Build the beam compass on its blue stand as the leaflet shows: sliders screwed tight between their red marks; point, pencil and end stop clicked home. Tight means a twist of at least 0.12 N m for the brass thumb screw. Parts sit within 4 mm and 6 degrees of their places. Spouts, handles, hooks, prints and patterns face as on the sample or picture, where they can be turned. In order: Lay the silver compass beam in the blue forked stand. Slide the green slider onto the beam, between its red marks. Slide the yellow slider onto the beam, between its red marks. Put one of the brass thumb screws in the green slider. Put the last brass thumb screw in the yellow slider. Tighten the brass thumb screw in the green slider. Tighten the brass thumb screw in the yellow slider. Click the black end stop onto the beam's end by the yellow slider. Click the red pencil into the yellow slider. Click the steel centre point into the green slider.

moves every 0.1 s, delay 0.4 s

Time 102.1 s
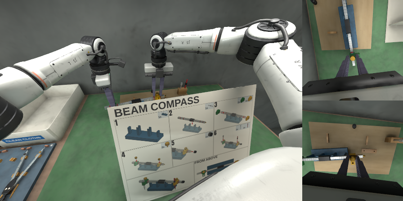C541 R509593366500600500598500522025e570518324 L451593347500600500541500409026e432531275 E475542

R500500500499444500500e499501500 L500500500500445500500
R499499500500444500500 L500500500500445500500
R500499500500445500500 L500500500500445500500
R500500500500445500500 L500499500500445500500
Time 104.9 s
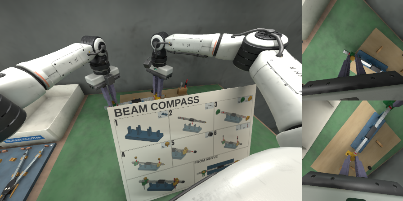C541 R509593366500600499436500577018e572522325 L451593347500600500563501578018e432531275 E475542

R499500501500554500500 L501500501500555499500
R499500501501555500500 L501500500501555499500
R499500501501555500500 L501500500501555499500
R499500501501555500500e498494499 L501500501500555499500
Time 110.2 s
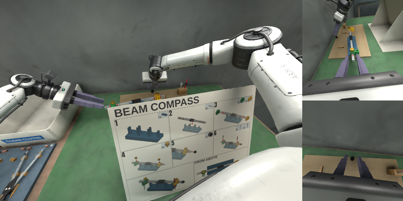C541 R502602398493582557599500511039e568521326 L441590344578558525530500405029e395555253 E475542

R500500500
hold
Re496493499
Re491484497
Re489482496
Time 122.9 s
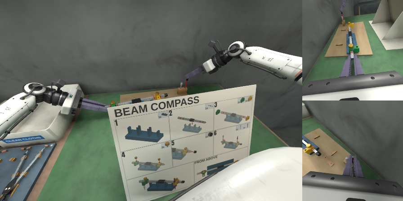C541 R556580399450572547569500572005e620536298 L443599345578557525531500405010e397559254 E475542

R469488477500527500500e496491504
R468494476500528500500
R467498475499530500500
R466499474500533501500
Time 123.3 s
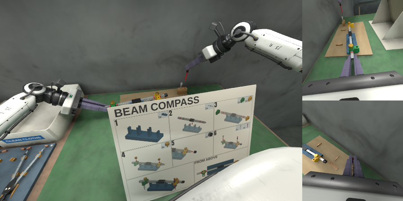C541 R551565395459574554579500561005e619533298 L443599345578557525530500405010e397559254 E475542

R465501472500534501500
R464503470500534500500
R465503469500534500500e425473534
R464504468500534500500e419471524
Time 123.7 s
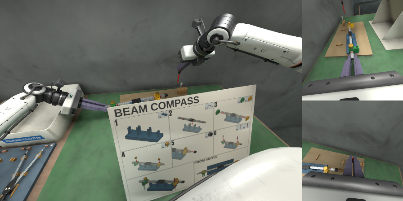C541 R536562384486574566598500522005e614528303 L443599345578557525531500405010e397559254 E475542

R468506471500529500500e426472512
R475511477500523500500e441478503
R485513486500514501500e464485498
R494509494e485492497
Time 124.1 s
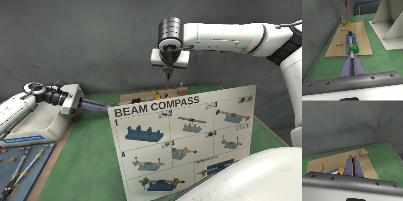C541 R521563370520573565596500471005e587517319 L443599345578557525530500405010e397559253 E475542

R499505499499501501500e497495498
Re500495498
hold
hold
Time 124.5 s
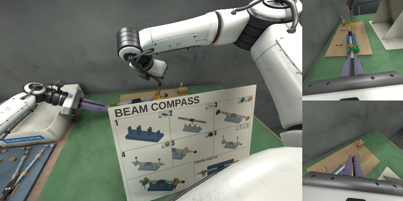C541 R512568362538572557583500445005e561507322 L443599345578557525530500405010e398559254 E475542

hold
R500505501501500500500
R499510502
R499513501
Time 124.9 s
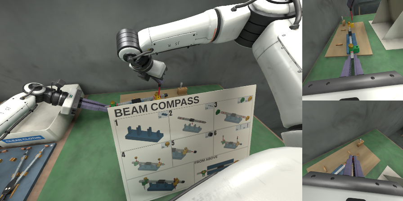C541 R512568362538573557583500445005e560505321 L443599345578557525530500405010e397559254 E475542

R499515500
R500520500
R500525500e495507503
R500527500e494508503
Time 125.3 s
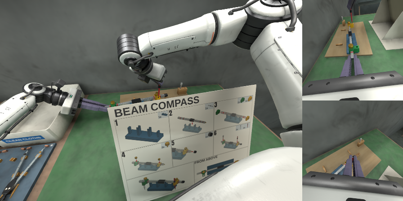C541 R512571362538573557583500445005e560506321 L443599345578557525530500405010e397559254 E475542

R500525500e495511504
R500519500
R500513500
R500510500
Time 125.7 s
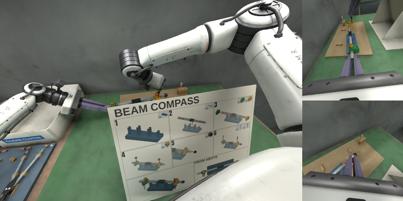C541 R511581362538573557583500445005e558510323 L443599345578557525530500405010e397559254 E475542

R500510500
R500510500 L500502500
hold
hold
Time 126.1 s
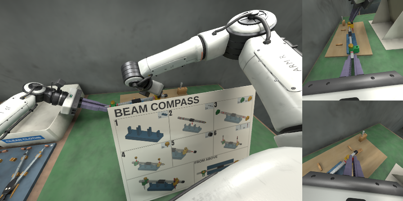C541 R511588363538572558583501445005e557514324 L443599346578558525530501405010e397559254 E475542

R500513500
R500516500
R500518501 L500503500
R500519501
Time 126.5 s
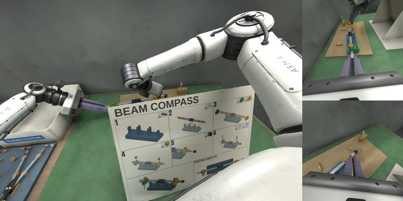C541 R511588363538571559583501444005e556514325 L443599346578558526531501405010e397559254 E475542

R500520501
hold
hold
R500510501 L500502500
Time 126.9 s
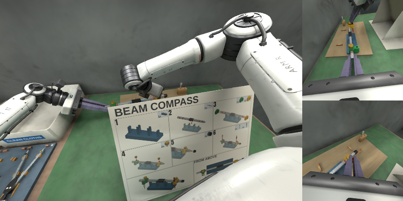C541 R511588363539570559583502444005e556515325 L443599346577558526531502405010e397559254 E475542

R500502501 L500501500
R500500501
R500499501
hold
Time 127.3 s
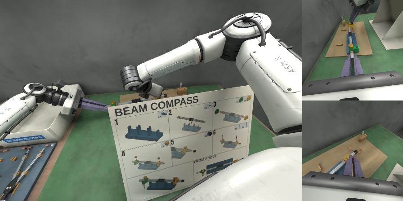C541 R511588363539570560583502444005e555515325 L443599346577558526531502405010e397559254 E475542

hold
R500499500500500500517 L500500500
hold
R500500500
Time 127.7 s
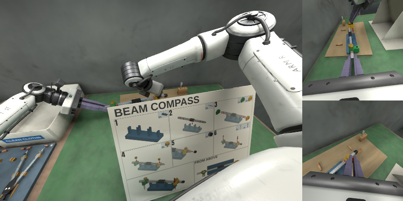C541 R511588362538573557583500445005e557514324 L443599345578557525531500405010e397559253 E475542

hold
hold
hold
R498496498
R496487494
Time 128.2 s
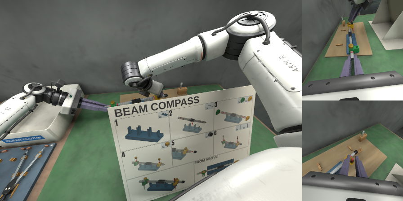C541 R511588362538573557583500444022e557514324 L443599345578557525530500405010e397559254 E475542

R498481494499499500513
R504479498498497501500
R514485509496496502500
R525496522494494503500
R533504529493493504500
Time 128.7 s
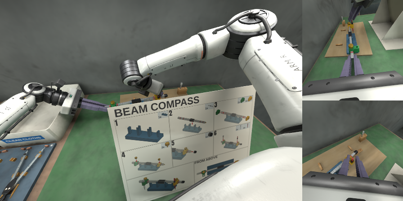C541 R511585361538573557583500445022e557513324 L443599345578557525530500405010e397559254 E475542

R535506531493492504500e548508492
R534506531493492504500e543508490
R534505531493492504500
R535505530493492503500
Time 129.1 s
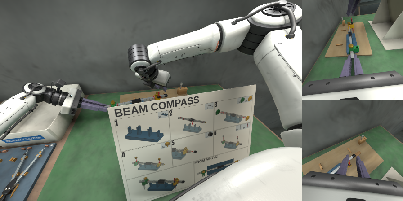C541 R516579365532577555587500450036e568511323 L443599345578557525530500405010e398559254 E475542

R535506530493492503500
R532505528494493502500
R528504525495494502500
R520503518496495501500
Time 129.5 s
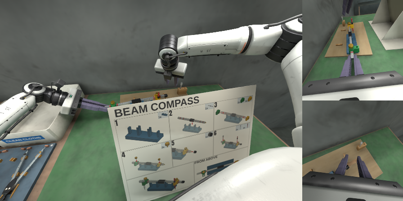C541 R532582379521585549592500461035e587515319 L443599345578557525530500405010e397559254 E475542

R511502509
R504500504500499500500
hold
hold
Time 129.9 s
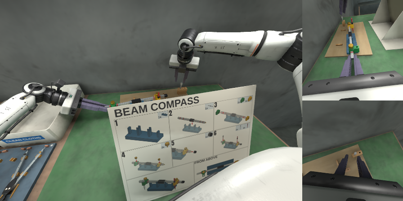C541 R546584391513590542596500470035e596520316 L443599345578557525530500405010e397559254 E475542

R500500500500500500500
hold
hold
R501509501
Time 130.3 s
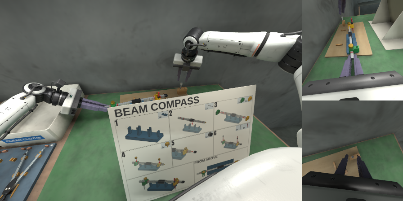C541 R549584394511591541596500473035e596521316 L443599345578557525530500405010e397559254 E475542

R502518503
R503522504e498503502
R501519504e498504502
R500510502e499503501
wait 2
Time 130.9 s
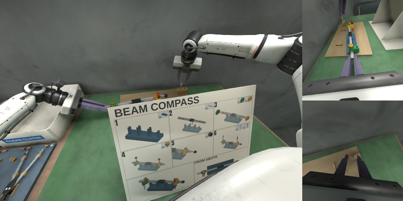C541 R549588395511591541596500473035e596522316 L443599345578557525530500405010e397559254 E475542

R500500500500500500464
R500500500
hold
hold
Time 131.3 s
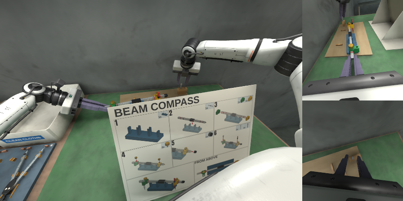C541 R549593396511591541596500473035e596523317 L443599345578557525530500405010e397559254 E475542

hold
hold
hold
hold
R500489500
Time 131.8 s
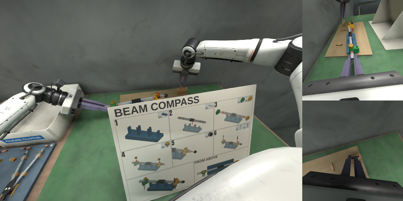C541 R550593396511591541596500473012e596523317 L443599345578557525530500405010e397559254 E475542

R500477500
R499469500
R496468498500499500500
R482470491500497500500
R468474483500495500500
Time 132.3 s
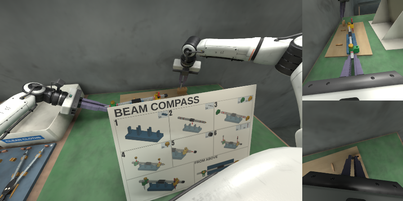C541 R550590396511591541596500473011e596522316 L443599345578557525530500405010e397559253 E475542

R458476478500493500500e486485503
R456479476500492500500e483483503
R454482476500492500500
R453486475499493500500
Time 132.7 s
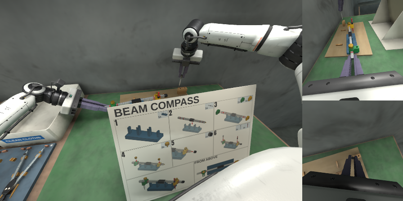C541 R544577393510591541597500476011e595518316 L443599345578557525530500405010e397559254 E475542

R452490474499492500500
R452493474500492500500
R452496474500492500500
R451497474500492501500e471489503
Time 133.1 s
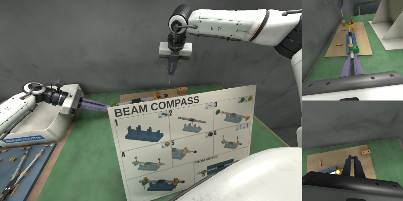C541 R525568382505590542599500487011e588512317 L443599345578557525530500405010e397559254 E475542

R451499474500492501500
R451501474500491500500
R451503473499491500500
R451503474500492501500
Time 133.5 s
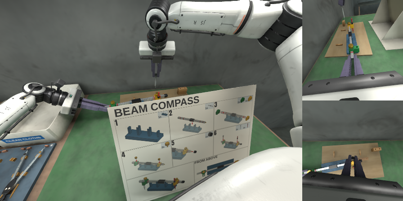C541 R504565371501591542600500499011e577508319 L443599345578557525530500405010e397559254 E475542

R452502474500492501500
R452502474500492500500
R451503474500492500500e461497494
R453504475500492501500
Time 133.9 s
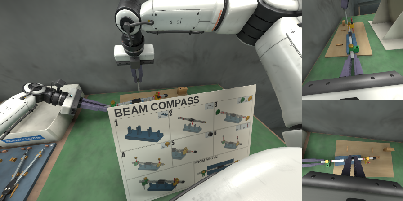C541 R482566359495591542599500512011e562504320 L443599345578557525530500405010e397559254 E475542

R466508481500494501500
R480513489500496501500
R491512496
R497507499
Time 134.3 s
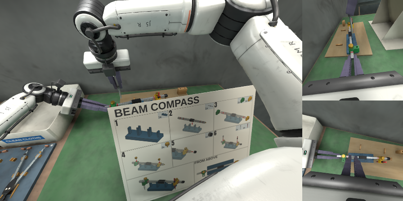C541 R461567347490591541597500524011e545504319 L443599345578557525530500405010e397559254 E475542

R500503500
R501502500
hold
hold
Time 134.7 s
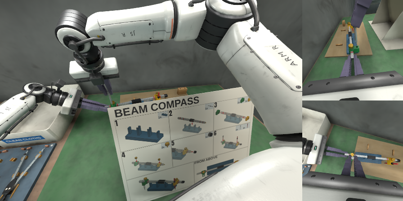C541 R453572342488591540596500529011e536506318 L443599345578557525530500405010e397559254 E475542

hold
R500505500501500500500
R500510499
R500513499501500500500
R500514500
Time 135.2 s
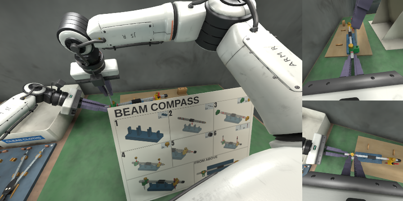C541 R453572342487591540596501528011e536506318 L443599345578557525530500405010e397559254 E475542

R500520500
R500526499
R500526500
R500523500
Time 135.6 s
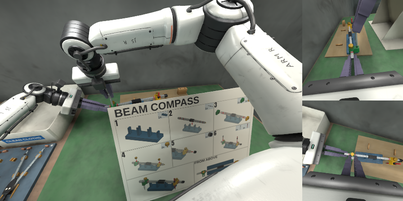C541 R453576342488590541596500528011e536507318 L443599345578557525530500405010e397559254 E475542

R500519500
R500514500500500499500
R500510500 L500498500
R500509500 L500496500
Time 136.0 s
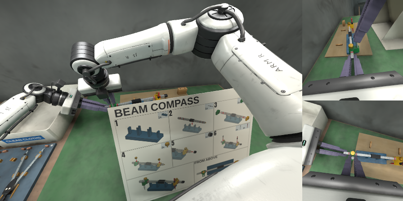C541 R453586342488590542596500528011e535512320 L443599345578557525530500405010e397559254 E475542

hold
hold
R501504501 L500498500
R501500501 L500500500
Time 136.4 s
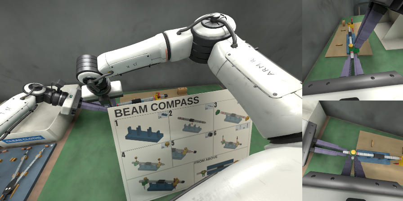C541 R453592342488590542596500528011e534515321 L443599345578557525530501405010e397559254 E475542

R501499500
R501498500
hold
R500498500
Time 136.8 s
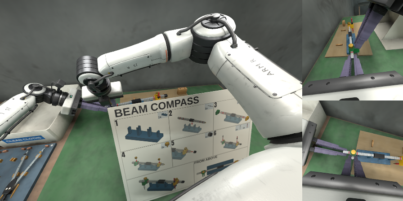C541 R453592342488590542596500529011e534515321 L443599345578557525530501405010e397559254 E475542

hold
hold
R500498500500500500511 L500501499500500500520
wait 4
L500500500
